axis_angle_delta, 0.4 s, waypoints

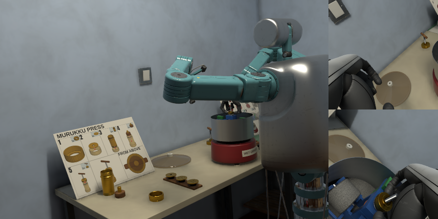R 424 -53 228, 0 0 -100, 100 8 0, 22, tips 15 21 107, 17 71 107, 7 45 63. L 450 217 326, -7 -25 -97, -97 26 0, 25, tips 16 -19 106, 16 -75 108, 6 -43 74. Base. Camera -635 1283 528, 76 -64 -14, -65 -75 -10

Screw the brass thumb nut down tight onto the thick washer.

right position: 0.2 0.1 0.0; rotation: 0.01 0.00 1.00 47.1; gripper: 2.1; thumb: 0.0 0.1 0.0; index: -0.1 0.1 0.0; middle: 0.0 -0.1 1.1
left position: 0.0 0.0 0.0; rotation: 0.96 -0.21 0.20 0.1; gripper: 2.5; thumb: 0.0 0.0 0.0; index: 0.0 0.0 0.0; middle: 0.0 0.0 0.0
base: 0.0 0.0 0.0
